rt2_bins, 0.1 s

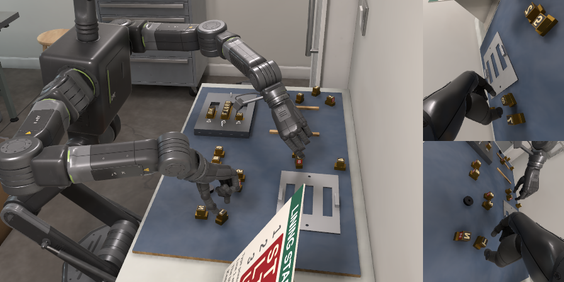R 478 -397 944, 24 -11 -96, 42 91 0, 17, tips 15 24 124, 15 69 125, 6 44 74, -10 40 66, -21 39 59. L 653 -150 942, 49 11 -87, -21 98 0, 15, tips 15 -26 125, 15 -68 126, 6 -44 74, -10 -40 66, -21 -39 59. Base. Camera 639 -1216 1670, -18 82 -55, 98 18 -5

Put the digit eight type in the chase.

0 128 128 128 128 128 128 209 128 128 128 128 128 128 128 128 128 128 128 128 128 128 128 128 128 127 128 128 125 215 128 128 128 128 128 128 128 128 128 128 128 128 128 128 128 128 128 128
